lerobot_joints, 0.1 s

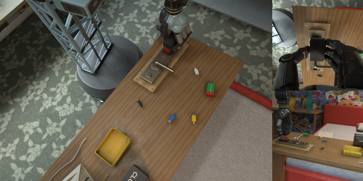R joints 14 27 8 126 -8 28 12, 567 -63 895, 0 0 -100, 98 -21 0, 42, tips 0 -34 176, 30 31 178, 0 31 178, -30 31 178. Torso joints 492. Camera 742 -608 1626, -27 31 -91, 90 42 -13
{"j1.pos": 13.7, "j2.pos": 26.5, "j3.pos": 7.8, "j4.pos": 126.3, "j5.pos": -7.9, "j6.pos": 27.6, "j7.pos": 12.5, "grip.pos": 27, "thumb_x.pos": 0.0, "thumb_y.pos": -33.8, "thumb_z.pos": 175.7, "index_x.pos": 30.3, "index_y.pos": 31.3, "index_z.pos": 177.9, "middle_x.pos": 0.0, "middle_y.pos": 31.2, "middle_z.pos": 177.8, "ring_x.pos": -30.3, "ring_y.pos": 31.1, "ring_z.pos": 177.9, "t1.pos": 492.2}

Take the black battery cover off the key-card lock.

{"j1.pos": 12.7, "j2.pos": 29.4, "j3.pos": 7.7, "j4.pos": 121.3, "j5.pos": -7.9, "j6.pos": 29.8, "j7.pos": 12.9, "grip.pos": 18, "thumb_x.pos": 0.0, "thumb_y.pos": -10.1, "thumb_z.pos": 167.9, "index_x.pos": 30.3, "index_y.pos": 18.3, "index_z.pos": 174.2, "middle_x.pos": 0.0, "middle_y.pos": 17.8, "middle_z.pos": 174.3, "ring_x.pos": -30.3, "ring_y.pos": 17.2, "ring_z.pos": 174.1, "t1.pos": 492.0}
